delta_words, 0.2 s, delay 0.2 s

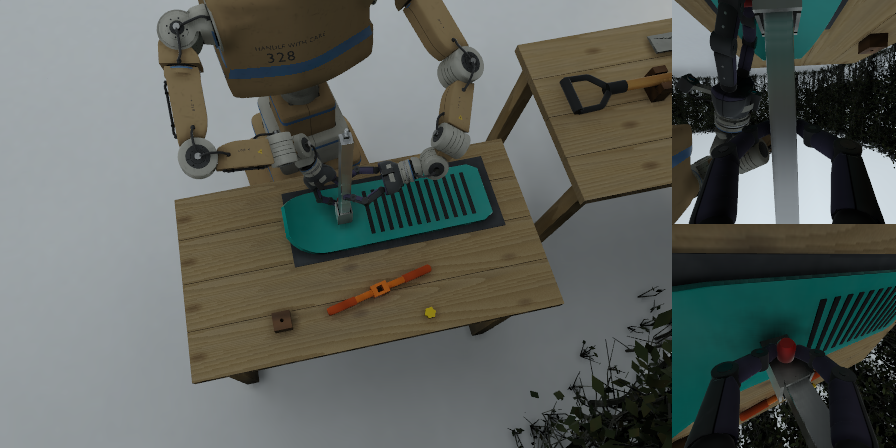R 3 1323 599, 49 83 -26, 87 -45 20, 15, tips 0 -14 145, 0 18 146. L 21 1182 566, -95 25 -20, 21 -1 -98, 21, tips 0 19 146, 0 -19 146. Base. Camera 1379, -1 93 37, 100 1 0

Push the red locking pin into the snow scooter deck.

R left 1 down 1 away 2 tipaway 0 close 14t500523488i500464479 L right 1 down 6 away 1 tipright 1 close 14t500474488i500536480 B500500500
